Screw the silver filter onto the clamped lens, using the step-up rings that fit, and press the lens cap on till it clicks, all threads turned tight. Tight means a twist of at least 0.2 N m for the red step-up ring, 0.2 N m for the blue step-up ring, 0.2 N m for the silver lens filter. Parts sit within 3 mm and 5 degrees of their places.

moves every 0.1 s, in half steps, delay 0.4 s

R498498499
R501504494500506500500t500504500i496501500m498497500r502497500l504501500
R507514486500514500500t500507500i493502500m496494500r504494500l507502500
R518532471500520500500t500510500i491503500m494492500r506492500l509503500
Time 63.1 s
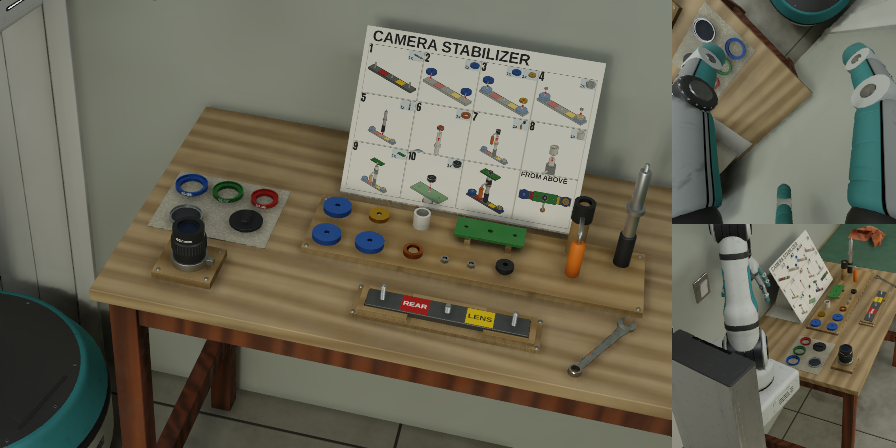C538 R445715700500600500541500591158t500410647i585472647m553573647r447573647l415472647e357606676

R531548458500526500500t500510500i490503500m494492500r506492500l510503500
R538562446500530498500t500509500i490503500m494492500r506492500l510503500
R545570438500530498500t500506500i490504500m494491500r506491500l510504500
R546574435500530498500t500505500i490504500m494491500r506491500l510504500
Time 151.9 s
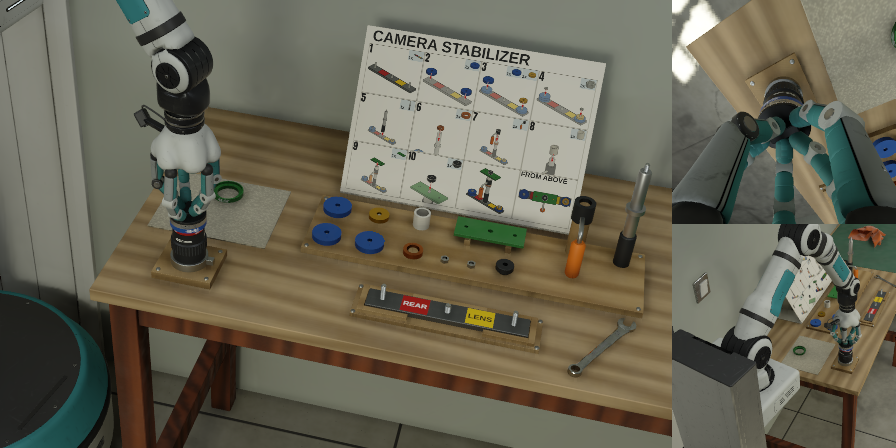C538 R454771608500600500599500489010t500488646i522492646m507512646r493511646l478493646e394632640

R498484499t500499500i501500500m500501500r499500500l499500500
R496468501r499500500
R489446505t500499500i501500500m501501500r499501500l499499500
R481430509t500492500i505499500m504505500r496506500l495498500
R467424516t500489500i508498500m506507500r494509500l492497500
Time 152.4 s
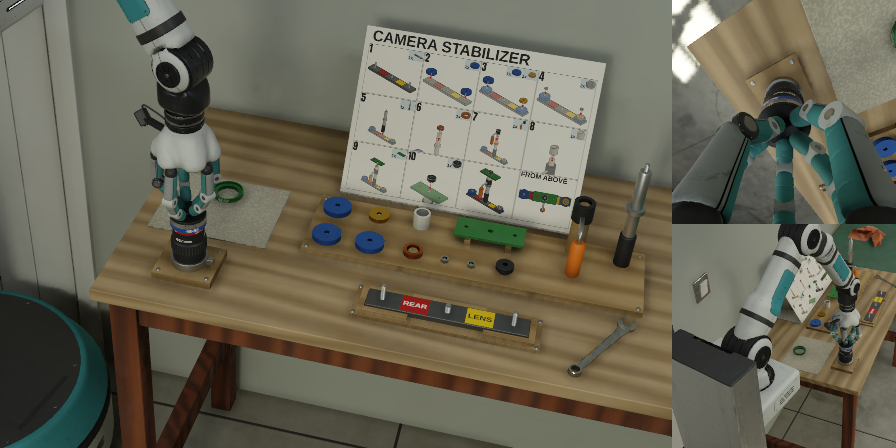C538 R454770608500600500599500489011t500487647i523492647m507512647r493511647l477493647e394631640

R458430522t500487500i510497500m508509500r493510500l490497500
R458450520t500488500i511496500m508510500r492510500l489497500
R469470516t500488500i512496500m508510500r493510500l489496500
R483488508t500488500i512496500m508510500r493510500l488496500
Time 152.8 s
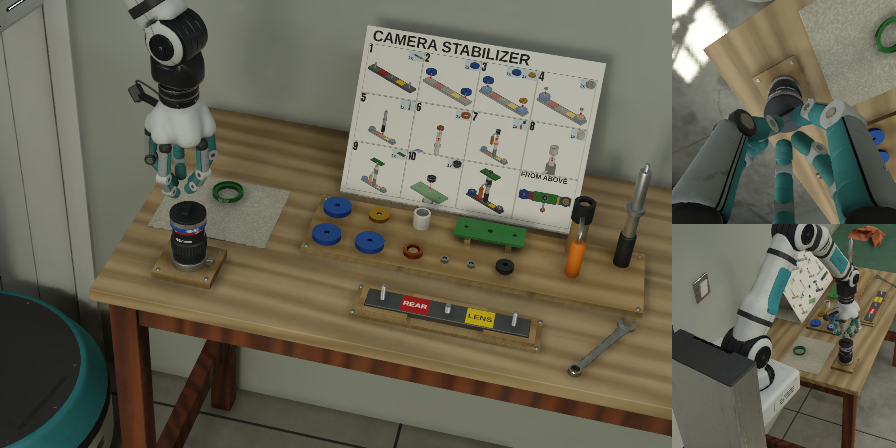C538 R452758609501600499599499489017t500483647i525492646m509514646r490513646l475492646e388625643

Rt500490500i510497500m506508500r494509500l490497500
Ri505498500l494498500
R496498499i501500500l499500500
hold
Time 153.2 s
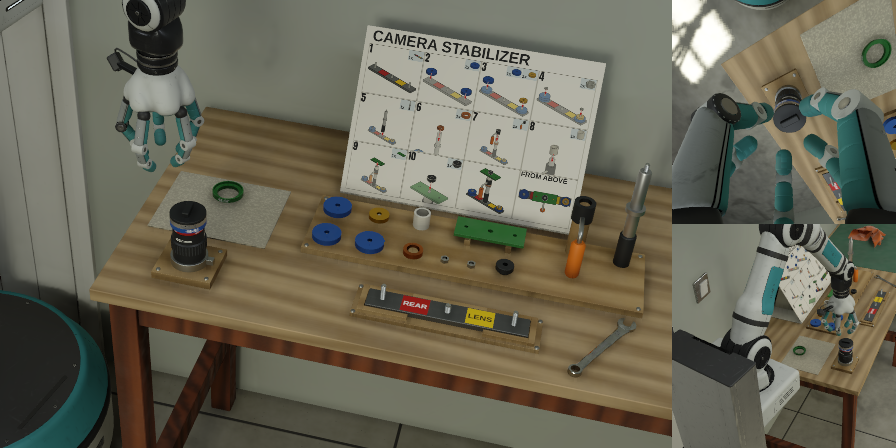C538 R444749613501600499599499489047t500468647i538488646m518525646r482525646l463488646e378617649

Ri498501500l502501500
Ri497501500l503501500
Ri497501500l503501500
Ri497501500l503501500
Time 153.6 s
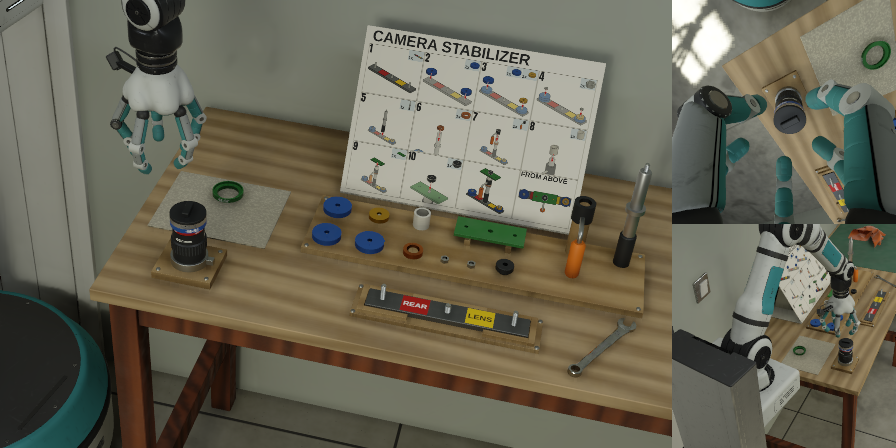C538 R444749613500600500599500489063t500460647i544486646m523532646r477532646l456486646e378617649

Ri497501500l503501500
Ri497501500l503501500
hold
hold
hold
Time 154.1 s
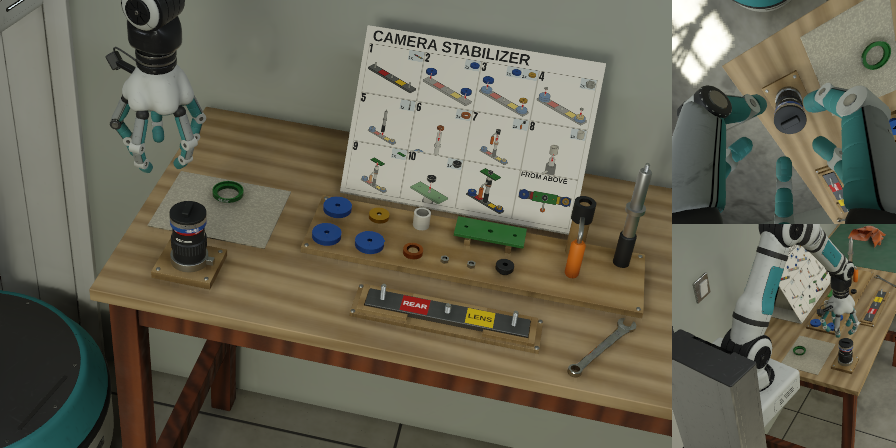C538 R444749613500600500599500489063t500460647i541487646m523532646r477532646l460487646e378617649

hold
hold
hold
hold
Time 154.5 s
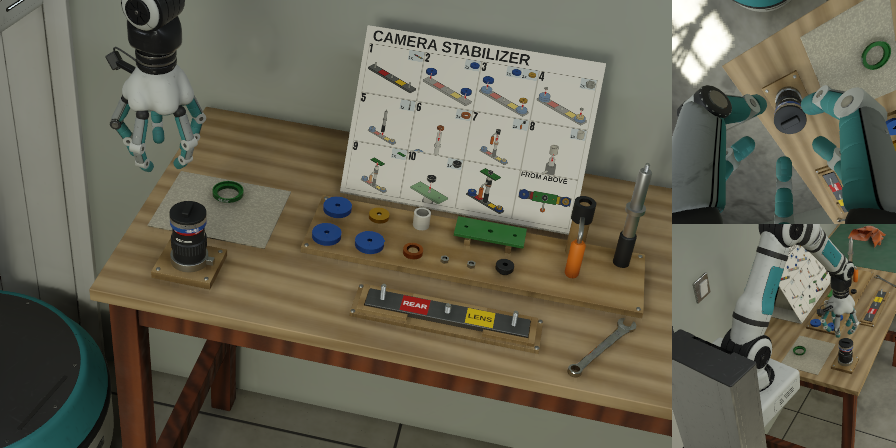C538 R444749613500600500599500489063t500460647i538488646m523532646r477532646l462488646e378617649

hold
hold
hold
hold
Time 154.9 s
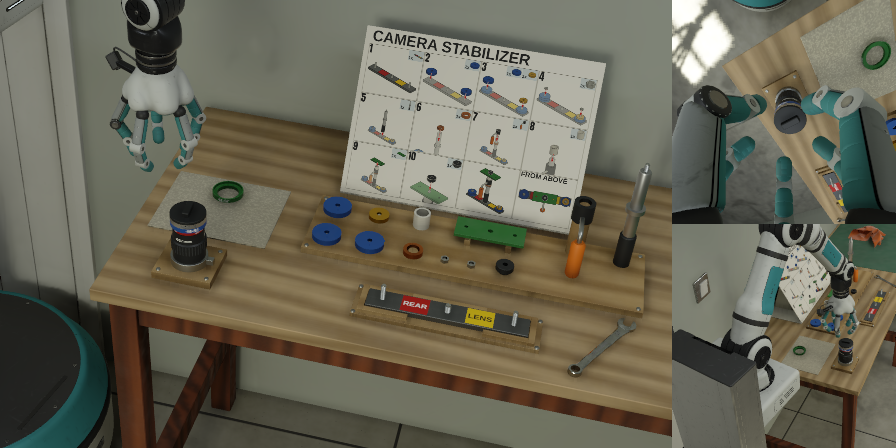C538 R444749613500600500599500489063t500460647i538488646m523532646r477532646l462488646e378617649

done
